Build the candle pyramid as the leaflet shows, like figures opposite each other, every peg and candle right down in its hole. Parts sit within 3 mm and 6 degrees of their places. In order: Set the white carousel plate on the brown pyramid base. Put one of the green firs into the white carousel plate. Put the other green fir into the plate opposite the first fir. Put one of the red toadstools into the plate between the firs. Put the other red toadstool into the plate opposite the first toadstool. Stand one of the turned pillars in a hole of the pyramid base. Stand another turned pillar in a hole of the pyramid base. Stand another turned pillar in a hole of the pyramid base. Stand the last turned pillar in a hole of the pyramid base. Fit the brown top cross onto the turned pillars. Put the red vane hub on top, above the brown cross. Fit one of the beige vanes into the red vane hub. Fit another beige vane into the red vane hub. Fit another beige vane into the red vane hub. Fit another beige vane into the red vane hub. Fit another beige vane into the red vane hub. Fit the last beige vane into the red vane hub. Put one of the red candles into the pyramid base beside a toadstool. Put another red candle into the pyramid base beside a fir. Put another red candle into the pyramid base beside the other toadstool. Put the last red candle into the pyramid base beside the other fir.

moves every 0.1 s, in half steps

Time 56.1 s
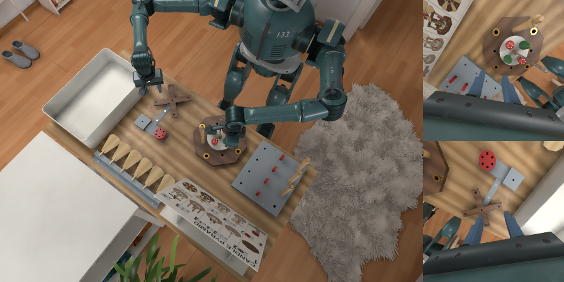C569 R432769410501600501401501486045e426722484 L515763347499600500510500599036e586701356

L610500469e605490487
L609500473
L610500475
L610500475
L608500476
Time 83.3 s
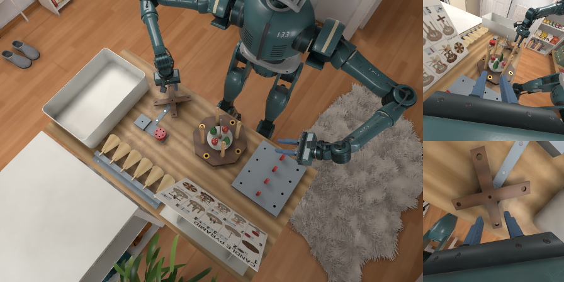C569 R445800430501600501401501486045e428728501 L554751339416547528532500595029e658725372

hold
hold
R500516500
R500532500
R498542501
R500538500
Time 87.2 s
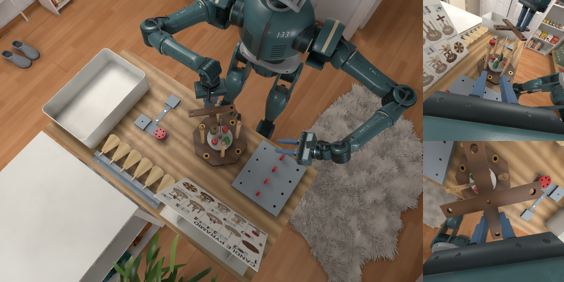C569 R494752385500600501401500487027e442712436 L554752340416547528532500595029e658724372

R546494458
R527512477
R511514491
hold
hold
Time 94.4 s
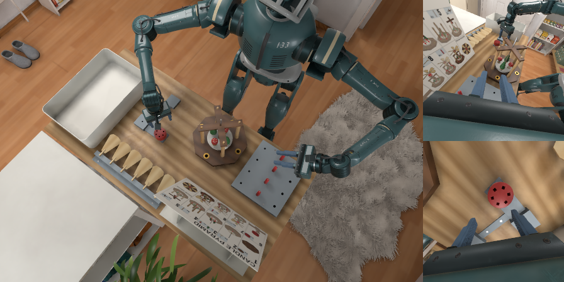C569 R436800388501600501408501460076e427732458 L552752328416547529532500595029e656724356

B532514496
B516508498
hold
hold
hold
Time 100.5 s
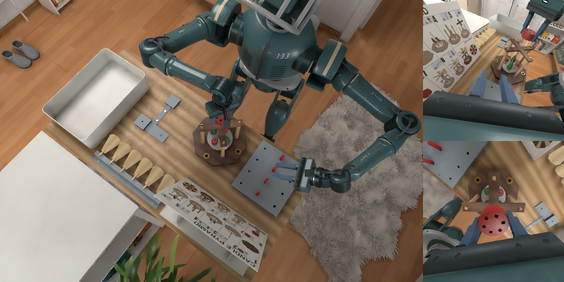C569 R502754370500600501407500463055e442709413 L550752316417547530533500594029e654724346

R500512500
R500514500
R500516500
R500516500
R500518500
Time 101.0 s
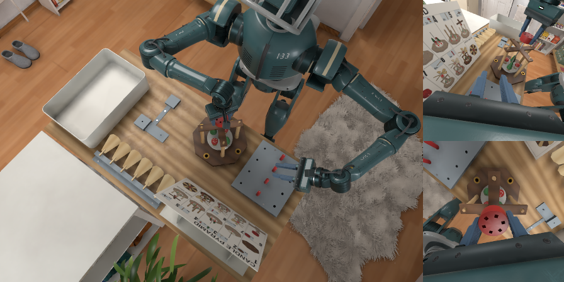C569 R502758370500600501407500463055e442711413 L550752316417547530533500594029e654724346

R500516500
R500510500
hold
hold
R497506500500498500515
hold
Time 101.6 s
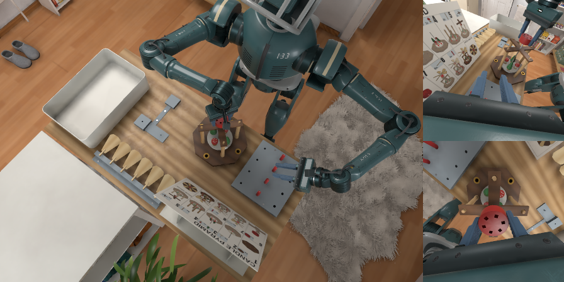C569 R502760370500600500407500462059e442712413 L550752316417547530533500594029e654724346

R500504500500500500500
hold
R500486500
R500466500
R491450492497504500460
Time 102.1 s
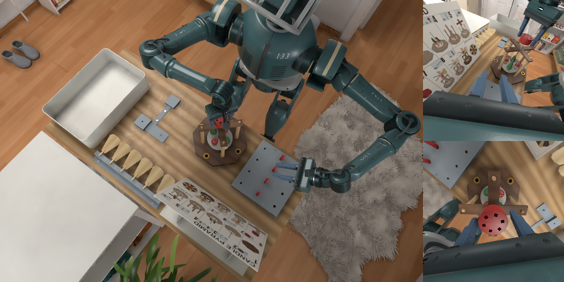C569 R502757370500600500407500462070e442711413 L550752316417547530533500594029e654724346

R476442479494508500460
R453452459487514501460
R431474438479522500460
R419500427475526498500
R415524425473528500500
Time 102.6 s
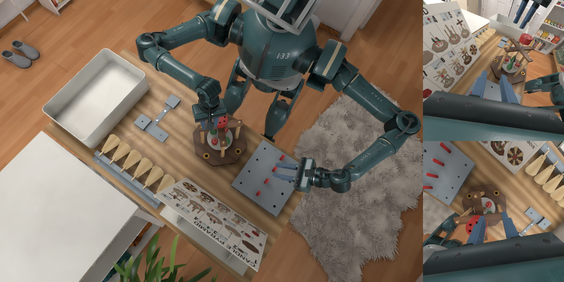C569 R489748358499599487403496477031e439708418 L550752316417547530533500594029e654724346

R421544429473528500500
R428560433473528500500
R431570438473528500500e485534519
R431572438474528501500e488534516
R433572439474528501500e491544511
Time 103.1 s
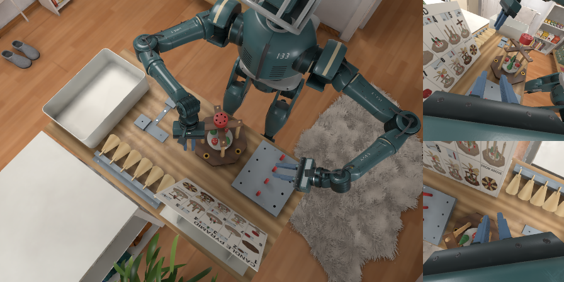C569 R472761342495594467400495501018e434717423 L550751316417547530533500594029e654724346

R433572439473528500500e494546505
R433570439473528500500
R431572441473528500500
R434570441473526500500
R434570441473526500500
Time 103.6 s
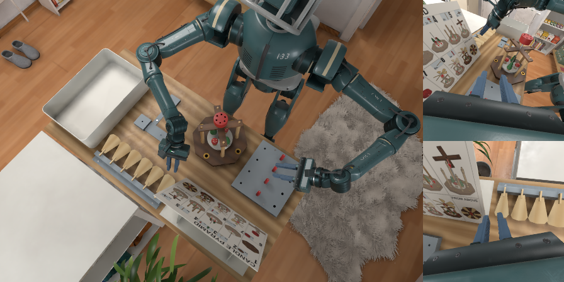C569 R452781324483583448404499529018e435729423 L550751316417547530533500594029e654725346

R435568442473526500500
R438566445476526500500
R448556453479522500500
R463540464484516500500
R479526479489510499500
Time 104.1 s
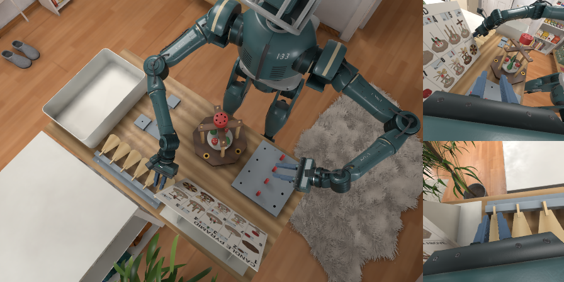C569 R438795312472573438412506547018e440741418 L550752316417547530533500594029e654725346

R492512491494504500500
hold
hold
hold
hold
R495512488
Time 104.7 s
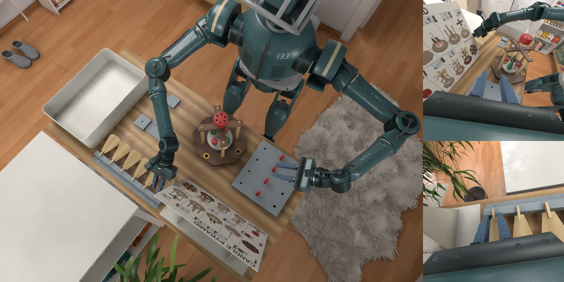C569 R436797310470571436413508549018e440742417 L550752316417547530533500594029e654725346

R490524477
R488530471500498500500
R487528474
R491520481
R495512488
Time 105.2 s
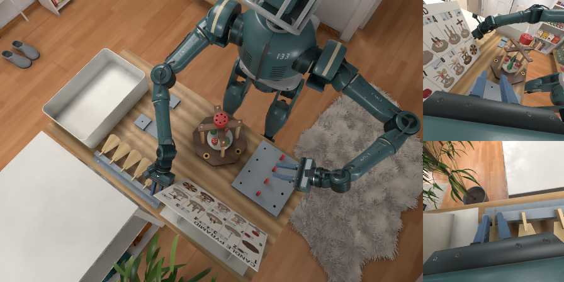C569 R433803304471571436413508549018e446745411 L550752316417547530533500594029e654725346

R498506494
hold
hold
R500500500500500500482
hold
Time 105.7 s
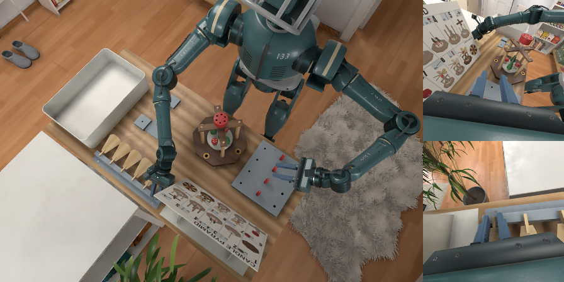C569 R433805303471571436413508549014e447745410 L550752316417547530533500594029e654725346

hold
hold
hold
hold
R501494501
R501486501
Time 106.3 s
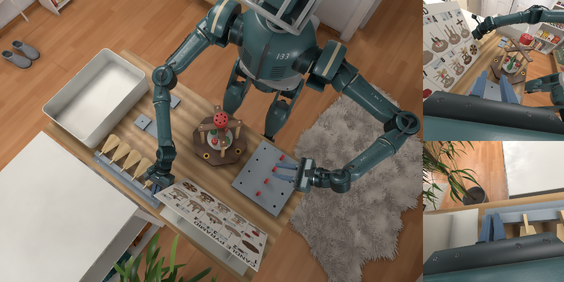C569 R433805303471571436413508549005e447745410 L550752316417547530533500594029e654725346

R501478501
R501470501
R501466501
R504460502
R509450508500496500500e481468514
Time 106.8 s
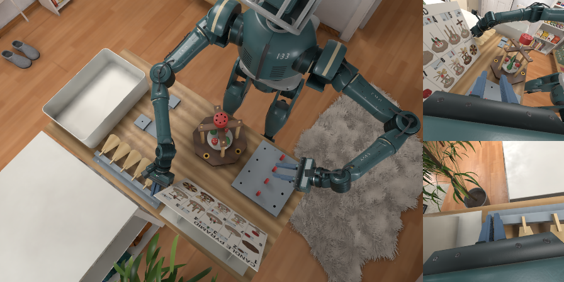C569 R434797303471571436413508548005e445743411 L550751316417547530533500594029e654725346

R515448516500490500500
R532442533500478500500
R554440551500466500500
R562436560500458503500
R563436562500456503500
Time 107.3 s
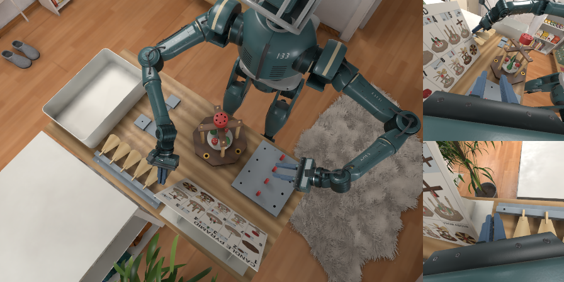C569 R445781315487570430403506524005e435734424 L550752316417547530533500594029e654724346

R564436563501456501500
R564436563500458500500
R564436563500458500500e477466555
R567438564499458501500e481464551
R570442567500456503500
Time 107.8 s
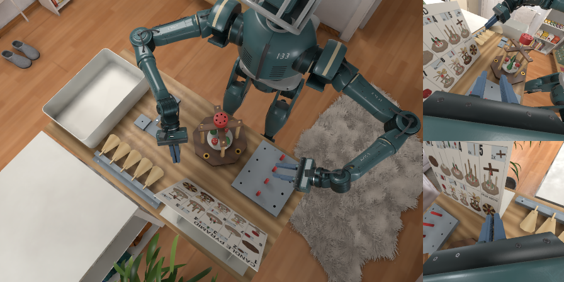C569 R460766330510570429401505491005e428726439 L550752316417547530533500594029e654724346

R568444568501456501500
R568446571500456500500
R571448574500456500500
R573452574499456501500
R572456572499458501500
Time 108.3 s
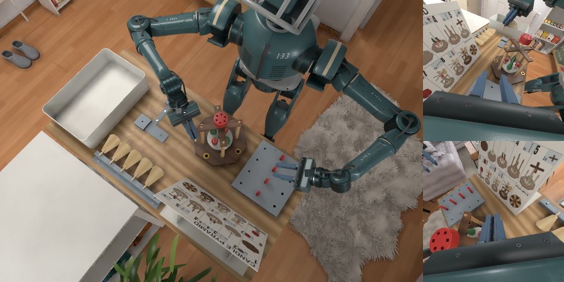C569 R480752351537570439413503450005e425722450 L550752316417547530533500594029e654724346

R573456577500456500500
R573456577501456501500
R569460572501460501500e499484511
R563466565500464500500
R545488548500472500500
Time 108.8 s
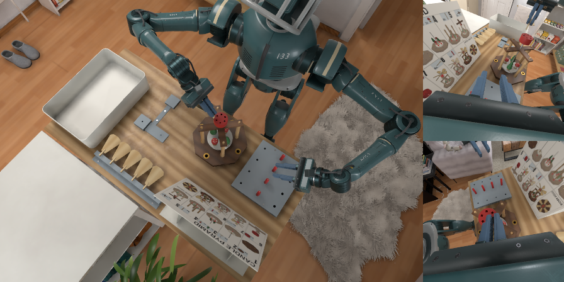C569 R497742370555571455435502424005e425719455 L550752316417547530533500594029e654725346

R525508528500484500500
R509512510500492500500
hold
R501500499
hold
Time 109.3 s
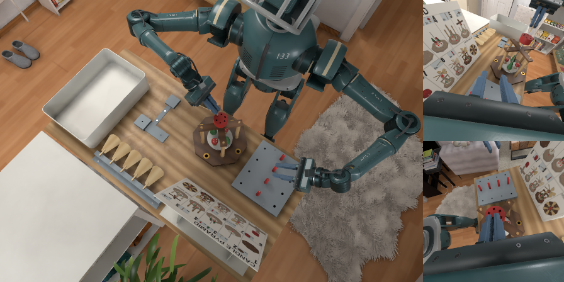C569 R499744373557571458440501420005e425720455 L550752316417547530533500594029e654725346

R500502500
R500506500500504500500
R500512500500506500500
R500512500
R499512501500502500500
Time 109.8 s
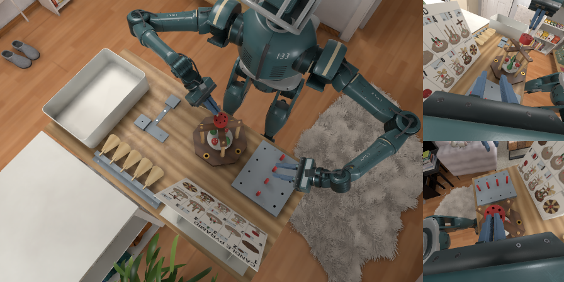C569 R499746373556571457438501422005e425720456 L550752316417547530533500594029e654725346

R500512500
R500514500
hold
hold
hold
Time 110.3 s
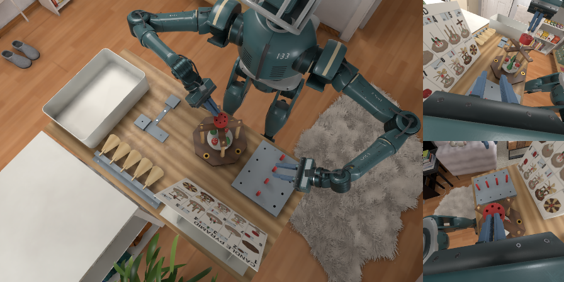C569 R499748373556571456437501422005e425721456 L550752316417547530533500594029e654725346

R499500499500488500500
R499502496500474500500
R498502494500466500500
R498502494499464499500
R498502494499462499500
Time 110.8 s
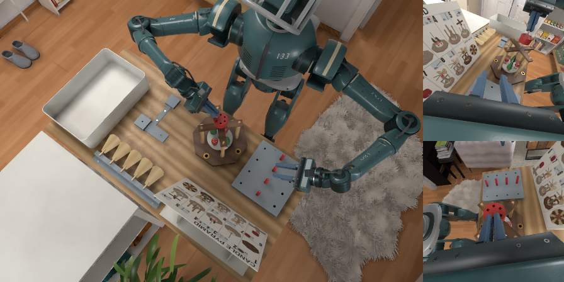C569 R499749372565570472459501409005e425723452 L550752316417547530533500594029e654725346

R498502494500462500500
R499502496500464500500e508502458
R500502494500464500500
R500502494500464500500
R500502494500464500500
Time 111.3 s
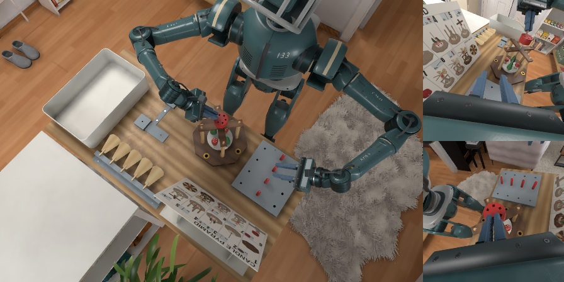C569 R498749370571570495492501400005e427725441 L550752316417547529533500594029e654724346

R500500494500464500500
R500500494500464500500
R502502496499464501500
R503502495499464501500
R503502495500462500500
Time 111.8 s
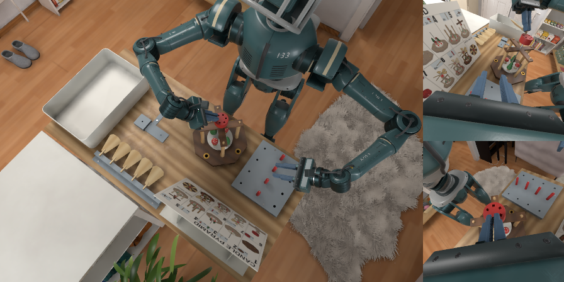C569 R498749369569570518525501403005e432726428 L550752316417547530533500594029e654724346

R503504495500466500500
R502510496500478500500
R500516500500490500500
R499514501
hold
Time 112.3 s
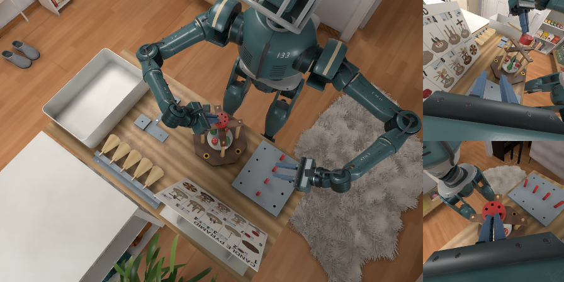C569 R498751368566569528539500408005e435727421 L550751316417547530533500594029e654724346

hold
hold
R501508499500500503510
R501508499500500503509
R501506501
hold
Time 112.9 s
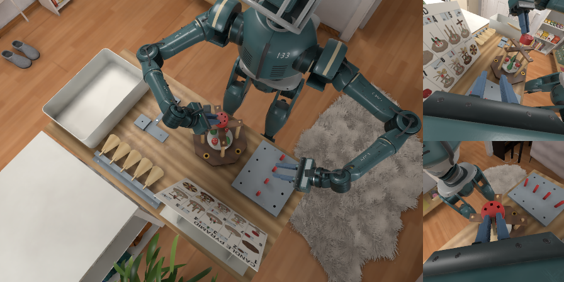C569 R499751368566570528539501408014e435727421 L550752316417547530533500594029e654724346

R492494497500502500500
R478480490
R460470479500510500504e496474504
R447470467500524500500e492476509
R437480457500538500500
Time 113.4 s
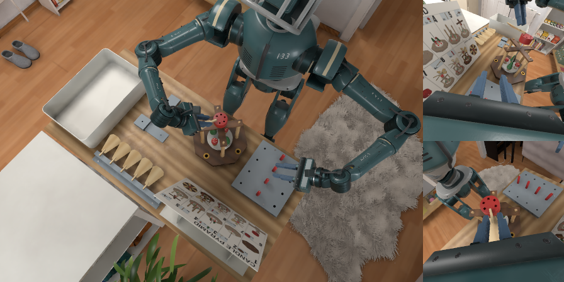C569 R490746363569570521528501404018e435724422 L550752316417547530533500594029e654725346

R435494451500550500500
R436506449500556500500
R435510448501560501500
R438512451500558503500
R438514451499558501500
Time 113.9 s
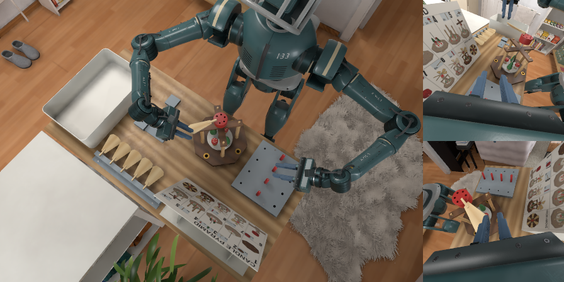C569 R475747351570570488482502402018e431724430 L550752316417547530533500594029e654724346

R440520454500558500500
R440526454500560500500
R443532457500558500500
R444538458500558500500e491502529
R447544461500558503500e493500525
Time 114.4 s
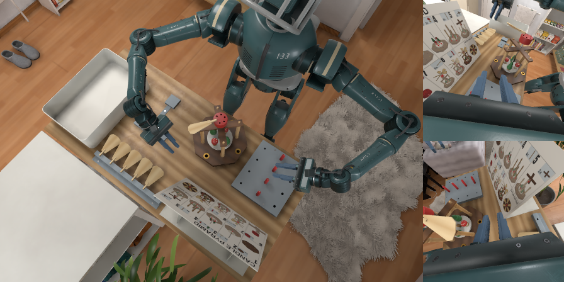C569 R460754339555570455435502424018e428725438 L550752316417547530533500594029e654724346

R450548464500558503500e494502521
R452552467500558500500e496504517
R452558470500558500500
R452560470499558501500
R454560472499558501500
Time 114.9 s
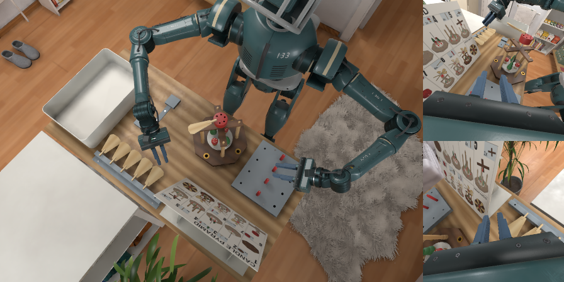C569 R447768330524571434406502467018e427726441 L550752316417547530533500594029e654724346

R455560473500560500500
R453560475500560500500
R453560475501560501500
R452562476501558501500
R452560476500558500500
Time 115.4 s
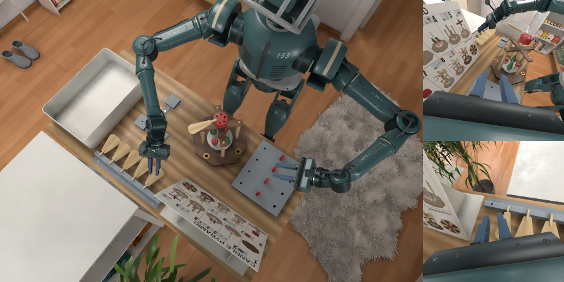C569 R433786323484571432403501524018e430730434 L550752316417547530533500594029e654724346

R452562479500560500500
R457556482501556501500e530532447
R465546485501546501500
R476528491500530503500
R490514498501516501500
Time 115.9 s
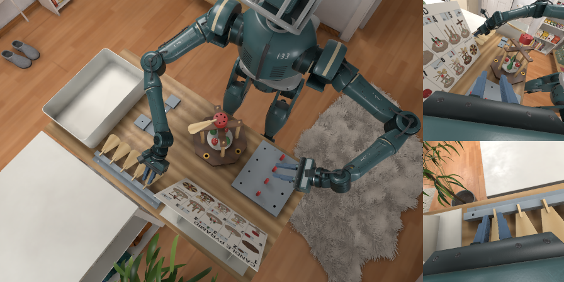C569 R425798319459571443419501559018e437738422 L550752316417547530533500594029e654724346

R497502500
R500498500500500500500
hold
R500500500
R496508493
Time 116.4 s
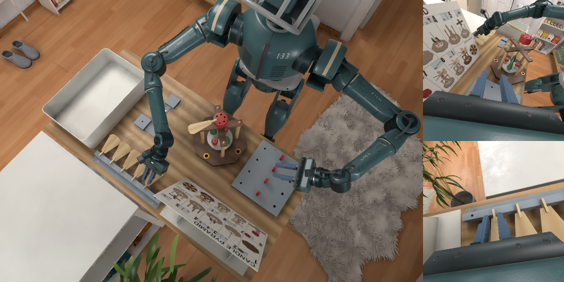C569 R425797319458571444420501560018e437738421 L550752316417547530533500594029e654724346

R488518484499498499500
R483526478
R482530476
R486526478
R490516485
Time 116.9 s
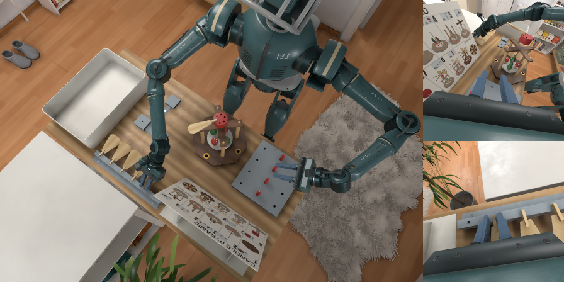C569 R420804313460571443419502559018e441742416 L550752316417547530533500594029e654724346

R493508493
hold
hold
hold
R499500501500500500482
hold
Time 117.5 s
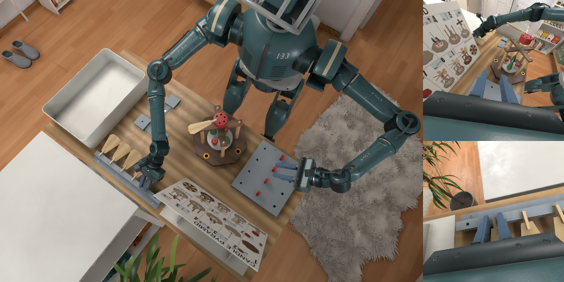C569 R420805312460571443419502559018e442743415 L550752316417547530533500594029e654724346

hold
hold
hold
hold
hold
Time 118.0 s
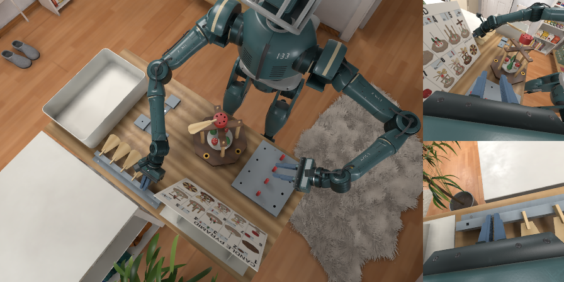C569 R420805312460571443419502559005e442743415 L550752316417547530533500594029e654724346

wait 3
R501492501
R501484501
R501478501
R503472500500498500500
R509456508500494500500
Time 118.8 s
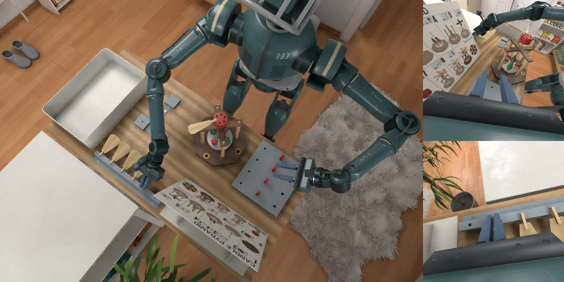C569 R420801312460571442419502559005e441741416 L550752316417547530533500594029e654724346

R517440517500488500500
R532428533501476499500e459454553
R548420548503464500500
R556418557503456500500
R559418557501454499500
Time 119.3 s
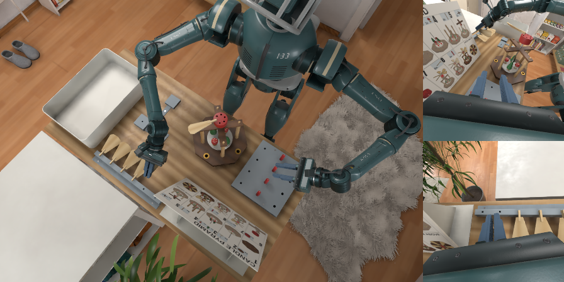C569 R430782322474572435407501538005e431730431 L550752316417547530533500594029e654724346

R559416557501454499500
R559418557501456499500
R560416559501456499500
R562418560503454500500
R569422562503452500500e492468558
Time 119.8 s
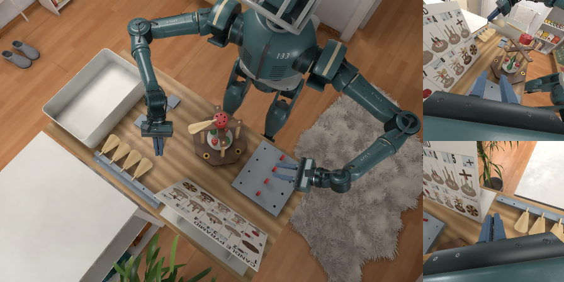C569 R445760338502572431400500498005e425721449 L550752316417547530533500594029e654724346

R576428561501452499500
R584440562501452499500
R593450562501452499500
R601460563501452499500
R604470560501452499500
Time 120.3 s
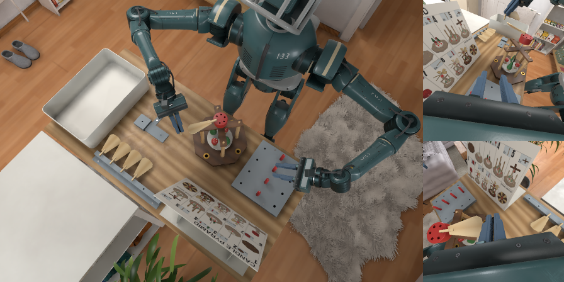C569 R465746353527573437408500461005e425717458 L550752316417547530533500594029e654725346

R606480559501452499500
R610486558501454499500e501492492
R606490556501456499500e503490482
R595492550501460499500e501490480
R567506534501472499500e500504482
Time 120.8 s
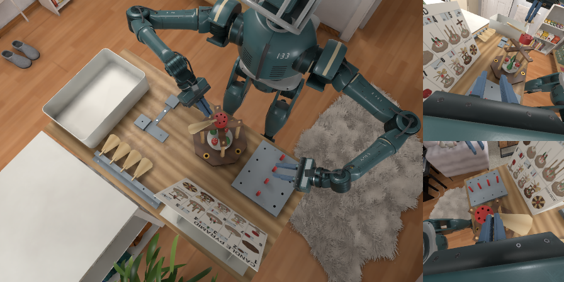C569 R494742370551574456434501425005e425715456 L550752316417547530533500594029e654724346

R539518519500484500500e499508490
R515518508
hold
hold
hold
R500506500501504499500
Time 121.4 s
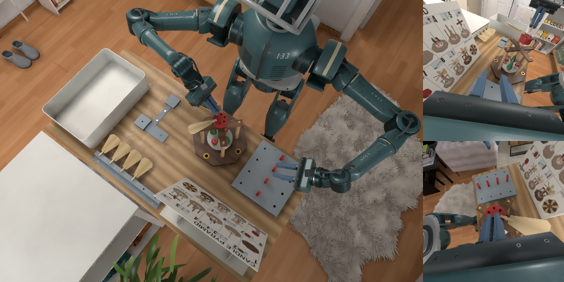C569 R499744372554574459439501421005e425716454 L550752316417547530533500594029e654724346

R500510500500508500500
R500514500
R500512500
R499514499
R499512499
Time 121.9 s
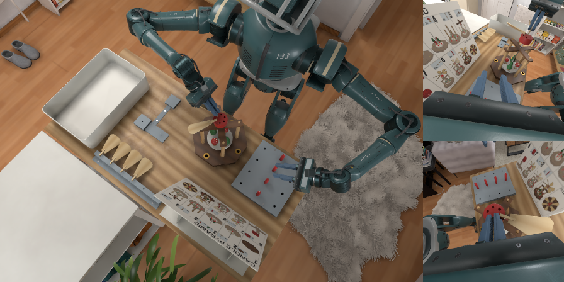C569 R499747372553573457436501423005e425717455 L550752316417547530533500594029e654724346

R500508500
hold
hold
hold
R499500499499488499500
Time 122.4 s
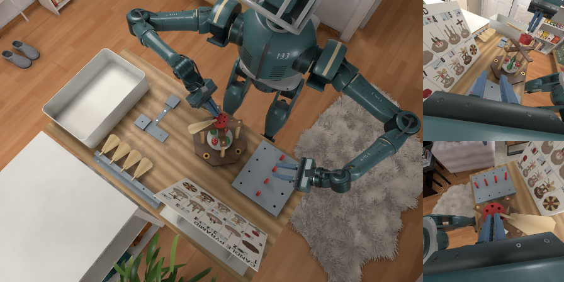C569 R499748372553573458437501422005e425718455 L550752316417547530533500594029e654724346

R497502497499474499500
R498504494500464500500
R498502494500462500500
R498500494500462500500
R499502496500464500500
